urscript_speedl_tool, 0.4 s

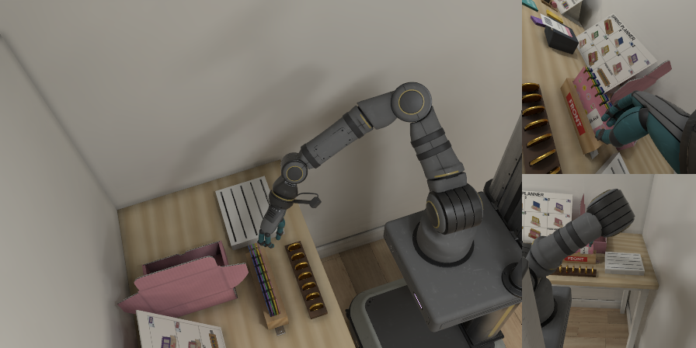R -112 1249 656, -1 100 -9, -71 -7 -70, 15, tips 13 26 105, 17 53 106, 4 53 105. Base. Camera 2195, -10 82 57, 99 12 0

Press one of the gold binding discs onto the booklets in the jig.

speedl(in_tool([0.011, -0.084, 0.035, 0.04, -0.01, -1.16]), a=5)
rq_move(206)
set_thumb([0.000, 0.000, 0.000])
set_index([0.000, 0.000, 0.000])
set_middle([0.000, 0.000, 0.000])
set_base([0.000, 0.000, 0.000])
